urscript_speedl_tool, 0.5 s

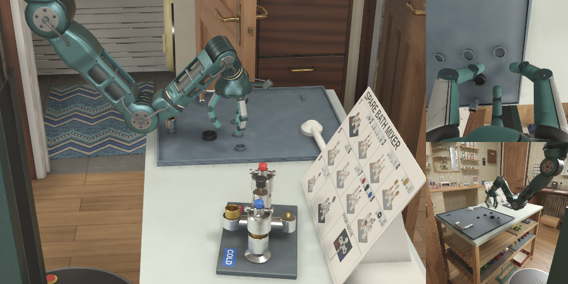R 44 871 1684, -3 100 1, -53 -1 -85, 54, tips 0 -36 152, 30 18 153, -31 18 153. Base. Camera 956, 0 48 88, 100 1 0

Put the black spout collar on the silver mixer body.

speedl(in_tool([-0.145, -0.040, 0.045, 0.02, 0.08, -0.39]), a=5)
rq_move(160)
set_thumb([0.000, 0.000, 0.000])
set_index([0.000, 0.000, 0.000])
set_middle([0.000, 0.000, 0.000])
set_base([0.000, 0.000, 0.000])
